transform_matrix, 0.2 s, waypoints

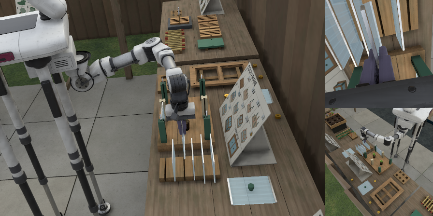R 598 -407 195, 1 0 -100, -96 26 -1, 3. Base. Camera 363 -1466 1058, 13 82 -56, 97 -23 -11
matrix: -0.263 -0.965 0.007 0.598 -0.965 0.263 0.001 -0.407 -0.002 -0.006 -1.000 0.195; gripper: 0.003
base: 0.000 0.000 0.000

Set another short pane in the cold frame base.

matrix: -0.263 -0.965 -0.004 0.644 -0.965 0.263 0.003 -0.328 -0.002 0.004 -1.000 0.236; gripper: 0.000
